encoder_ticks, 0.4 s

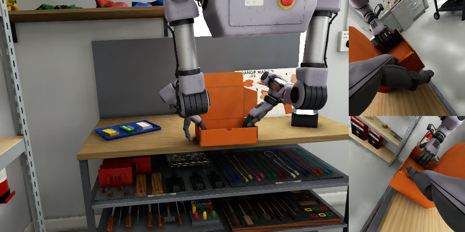R joints -10 -5 109 30 -96 -83, 320 -150 831, 0 -4 -100, 8 100 -4, 0, tips 56 104 74, 24 85 125, 5 86 130, -14 86 122, -39 101 104. L joints -5 -6 102 28 -98 -89, 337 145 821, 1 4 -100, 4 100 4, 39, tips 77 -29 107, 24 -84 125, 5 -84 126, -14 -85 122, -41 -106 101. Torso joints 566. Base. Camera -854 327 1214, 97 -8 -23, -10 -99 -4
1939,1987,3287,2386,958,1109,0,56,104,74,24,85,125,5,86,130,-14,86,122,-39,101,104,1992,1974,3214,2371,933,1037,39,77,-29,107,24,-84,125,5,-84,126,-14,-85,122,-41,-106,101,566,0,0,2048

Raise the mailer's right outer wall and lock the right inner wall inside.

1941,1982,3253,2339,980,1093,0,55,105,74,23,78,125,5,75,129,-13,74,121,-38,94,107,1990,1990,3217,2390,940,1053,25,77,-30,107,24,-77,125,5,-75,124,-14,-82,121,-40,-101,104,565,0,0,2048
